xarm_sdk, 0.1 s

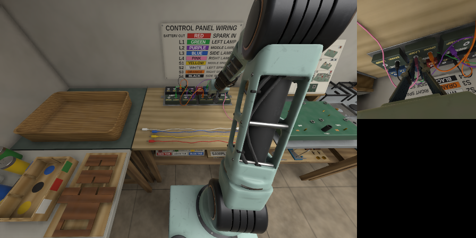R 629 -84 73, 59 -1 -81, 1 100 0, 12. Base. Camera -3 135 565, 65 0 -76, -1 -100 0
arm.set_servo_cartesian([629.3, -84.3, 72.9, -179.8, 36.2, 179.5])
arm.set_gripper_position(72)
base.move(0.0, 0.0, 0.0)

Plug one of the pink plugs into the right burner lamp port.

arm.set_servo_cartesian([628.9, -84.3, 59.5, -179.8, 35.2, 179.6])
arm.set_gripper_position(0)
